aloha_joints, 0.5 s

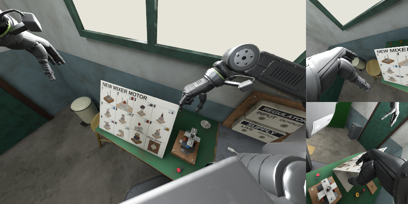R joints 109 90 -91 134 130 -72 -23, 303 -221 1094, -20 10 -97, 31 95 4, 29, tips 13 11 104, 13 67 105, 5 37 63, -8 34 55, -18 33 50. L joints 149 44 -124 109 100 -68 58, 499 176 1219, 0 0 -100, -100 0 0, 81, tips 13 10 103, 18 -89 104, 3 -90 105, -11 -90 102, -24 -88 86. Torso joints 723. Base. Camera 127 -25 1391, 63 -20 -75, -31 -95 0
[2.607, 0.770, -2.166, 1.906, 1.743, -1.190, 1.020, 1.00, 0.013, 0.010, 0.103, 0.018, -0.089, 0.104, 0.003, -0.090, 0.105, -0.011, -0.090, 0.102, -0.024, -0.088, 0.086, 1.895, 1.565, -1.593, 2.339, 2.260, -1.250, -0.409, 0.36, 0.013, 0.011, 0.104, 0.013, 0.067, 0.105, 0.005, 0.037, 0.063, -0.008, 0.034, 0.055, -0.018, 0.033, 0.050, 0.723, 0.000, 0.000, 0.000]

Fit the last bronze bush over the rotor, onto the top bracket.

[2.608, 0.771, -2.166, 1.908, 1.743, -1.190, 1.021, 1.00, 0.013, 0.010, 0.103, 0.018, -0.089, 0.104, 0.003, -0.090, 0.105, -0.011, -0.090, 0.102, -0.024, -0.088, 0.086, 2.075, 1.133, -1.617, 2.237, 1.993, -1.112, 0.078, 0.36, 0.013, 0.011, 0.104, 0.013, 0.068, 0.105, 0.005, 0.037, 0.062, -0.008, 0.034, 0.055, -0.017, 0.033, 0.050, 0.723, 0.000, 0.000, 0.000]
